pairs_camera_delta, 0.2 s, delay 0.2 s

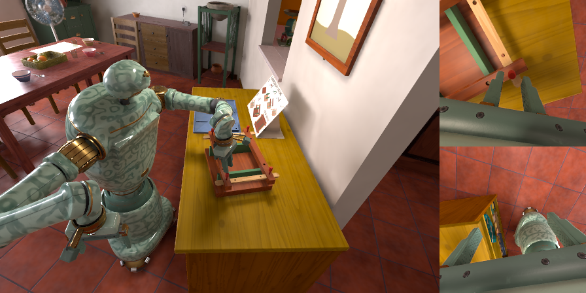R -314 273 612, -6 77 64, -99 5 -15, 110. L 34 84 916, 12 82 56, -47 54 -70, 30. Base. Camera 851, 6 -77 -64

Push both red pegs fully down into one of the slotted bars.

R: position x=+0 y=+0 z=+0 | L: position x=+0 y=+0 z=+0 | base forward=-2 left=+4 turn_left=+4.1
